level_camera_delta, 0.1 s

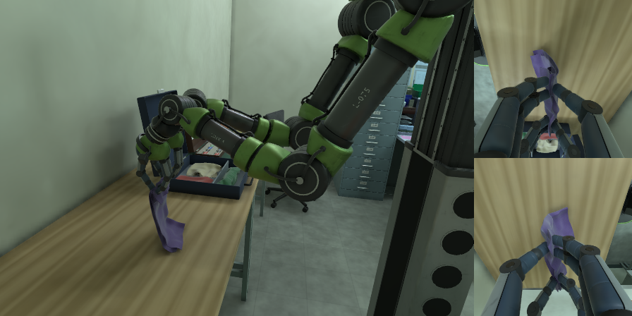R -199 341 848, -5 100 -7, 99 4 -16, 0, tips 0 -12 147, 12 5 147, -12 6 147. L -213 341 759, -2 100 9, -99 -3 15, 2, tips 0 7 146, 12 -14 147, -12 -10 147. Base. Camera 1356, 1 31 95, 100 -5 0

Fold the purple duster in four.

R512470498500500501499t500534479i500475486m500474485 L511470498499500501498t500467478i500526488m500526486 B500500500
